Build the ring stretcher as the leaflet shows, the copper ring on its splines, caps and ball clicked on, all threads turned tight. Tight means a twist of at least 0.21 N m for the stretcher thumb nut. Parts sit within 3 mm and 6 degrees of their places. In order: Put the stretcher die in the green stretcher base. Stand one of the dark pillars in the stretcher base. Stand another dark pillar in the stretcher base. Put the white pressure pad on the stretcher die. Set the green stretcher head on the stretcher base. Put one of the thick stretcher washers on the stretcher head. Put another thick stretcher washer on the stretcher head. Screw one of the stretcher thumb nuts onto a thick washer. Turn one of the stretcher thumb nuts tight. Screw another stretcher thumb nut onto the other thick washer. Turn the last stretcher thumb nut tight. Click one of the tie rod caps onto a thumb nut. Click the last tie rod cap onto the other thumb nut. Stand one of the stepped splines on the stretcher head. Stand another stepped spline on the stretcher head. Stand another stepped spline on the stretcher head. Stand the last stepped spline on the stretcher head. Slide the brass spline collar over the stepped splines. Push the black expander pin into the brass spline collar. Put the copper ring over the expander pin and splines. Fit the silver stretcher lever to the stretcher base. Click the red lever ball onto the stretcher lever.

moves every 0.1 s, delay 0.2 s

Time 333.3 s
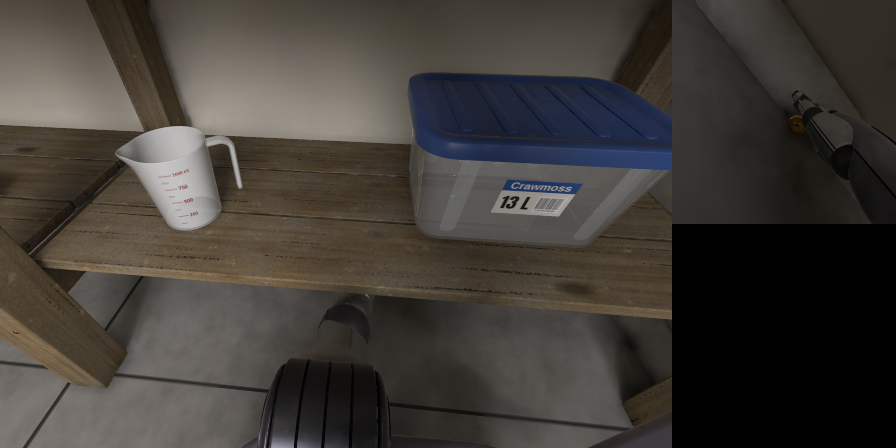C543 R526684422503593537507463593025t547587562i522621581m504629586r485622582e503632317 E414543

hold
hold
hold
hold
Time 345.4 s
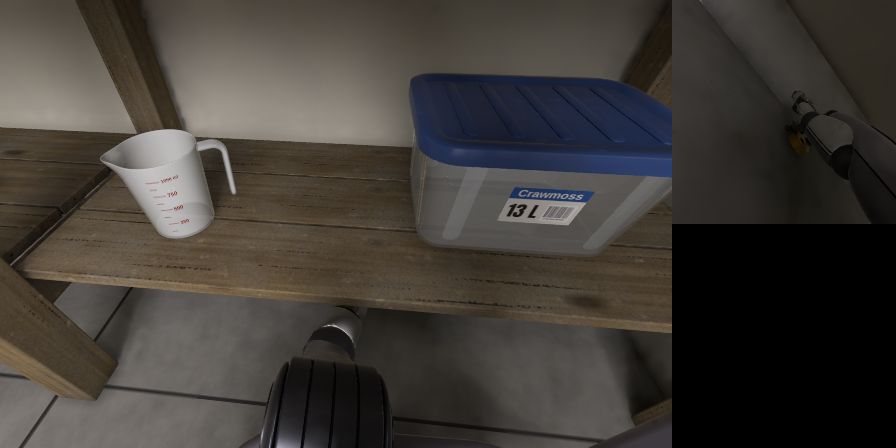C543 R525683415503593537507463593000t547587562i518592603m503605602r487597600e496638310 E414543

Rr503499500
Rr503495502
Ri499502499r503495502
Rr503495502
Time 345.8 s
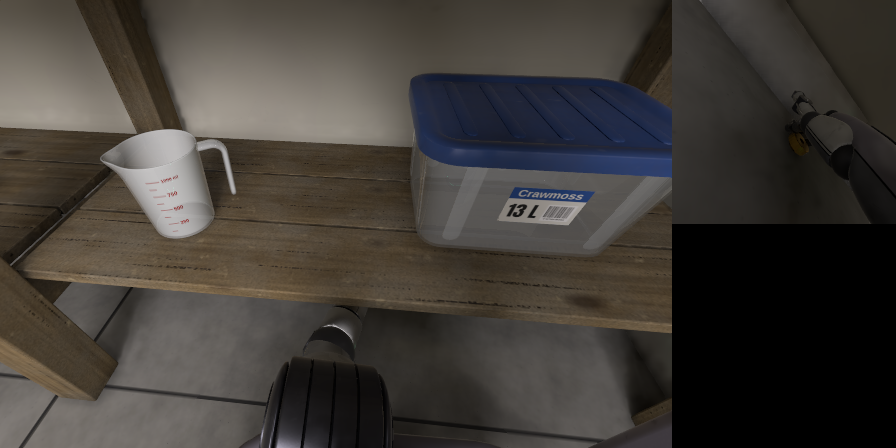C543 R525683415503593537507463593000t547587562i519593603m503605602r489595601e496638310 E414543

Rr502495501
Ri499502499r501496501
Rr499497501
Ri499502499r498498500
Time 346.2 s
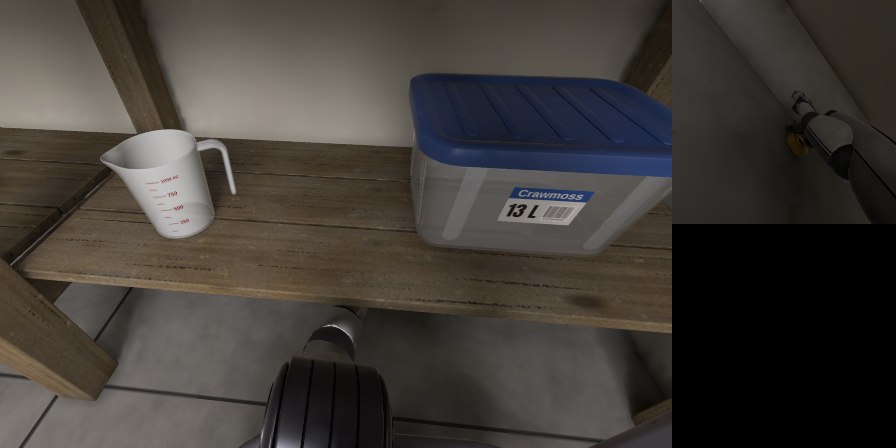C543 R525683415503593537507463593000t547587562i518593603m503605602r491590602e496638310 E414543

Rr497499500
Ri500502499r497500499
Ri501502499r498502499
Ri502502499r501501500
